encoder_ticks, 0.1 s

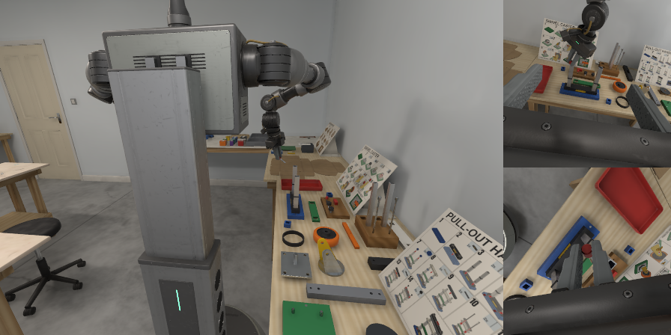R joints 88 31 -117 108 -72 -27 -69, 513 -277 1017, 25 -19 -95, 80 -52 32, 14. L joints 82 47 -119 111 12 25 -113, 469 73 1187, 0 -99 -15, -100 0 0, 110. Torso joints 934. Base. Camera -641 -292 1353, 94 13 -33, 13 -99 -2
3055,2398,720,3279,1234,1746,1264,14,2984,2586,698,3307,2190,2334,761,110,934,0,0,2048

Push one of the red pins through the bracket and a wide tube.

3008,2286,683,3143,1219,1801,1162,0,2986,2585,698,3309,2189,2331,762,110,933,0,0,2048
